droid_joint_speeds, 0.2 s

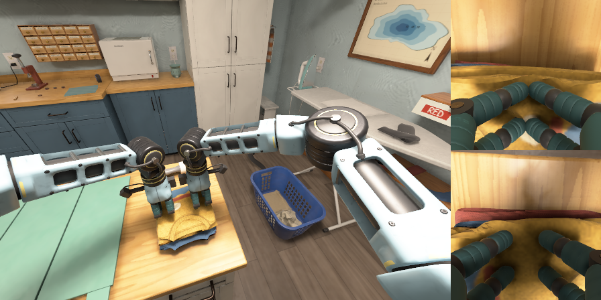R joints 102 18 -114 80 -74 72 55, 516 -58 906, -1 2 -100, -100 -4 1, 22, tips 19 -19 131, 19 19 131, -19 19 130, -19 -19 131. L joints 103 16 -114 81 -73 72 61, 513 51 905, -1 -1 -100, 100 5 -1, 0, tips 19 10 129, 19 -6 127, -19 -7 127, -19 7 128. Torso joints 673. Base. Camera 137 -26 1388, 76 -24 -60, -30 -95 0

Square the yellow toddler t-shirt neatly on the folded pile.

[0.00, -0.01, 0.00, -0.01, 0.00, 0.00, 0.00, 0.80, 0.000, 0.000, 0.000, 0.000, 0.000, 0.000, 0.000, 0.002, 0.005, 0.000, 0.000, 0.000, 0.00, -0.01, 0.00, -0.01, 0.00, 0.00, 0.00, 0.94, 0.000, 0.006, 0.002, 0.000, -0.017, 0.005, 0.000, -0.018, 0.011, 0.000, 0.017, 0.010, 0.000, 0.000, 0.000, 0.00]
